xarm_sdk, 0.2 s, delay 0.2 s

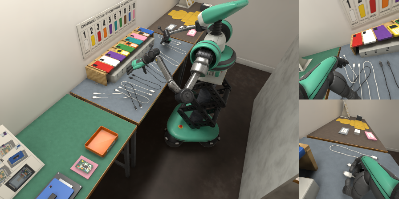R 570 -328 30, 42 -8 -90, -20 -98 0, 11, tips 18 28 106, 18 65 107, 6 44 75, -10 40 66, -21 39 60. L 436 428 203, 7 -16 -98, -91 -42 0, 96, tips 15 12 123, 21 -106 124, 4 -106 125, -13 -107 122, -28 -104 102. Base. Camera -85 1346 1014, 28 -64 -72, -88 -46 6
right.set_servo_cartesian([570.0, -328.1, 29.5, -179.8, -25.4, -11.3])
right.set_gripper_position(98)
right.move_thumb(17.5, 28.4, 106.4)
right.move_index(17.9, 65.4, 107.3)
right.move_middle(6.1, 43.5, 74.6)
right.move_ring(-9.9, 40.4, 66.0)
right.move_little(-21.4, 39.0, 59.8)
left.set_servo_cartesian([436.3, 428.4, 202.6, 179.8, -10.2, -64.9])
left.set_gripper_position(850)
left.move_thumb(15.1, 12.0, 123.1)
left.move_index(21.1, -105.7, 124.2)
left.move_middle(4.0, -106.2, 125.3)
left.move_ring(-12.5, -106.9, 121.5)
left.move_little(-28.1, -104.4, 102.2)
base.move(0.0, 0.0, 0.0)

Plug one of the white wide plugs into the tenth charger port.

right.set_servo_cartesian([571.5, -328.0, 27.3, -179.7, -25.6, -11.3])
right.set_gripper_position(100)
right.move_thumb(17.7, 28.6, 106.0)
right.move_index(18.1, 66.0, 107.2)
right.move_middle(6.0, 44.3, 74.2)
right.move_ring(-10.7, 40.0, 66.3)
right.move_little(-21.2, 39.0, 59.9)
left.set_servo_cartesian([435.9, 428.4, 202.8, 179.9, -10.2, -64.9])
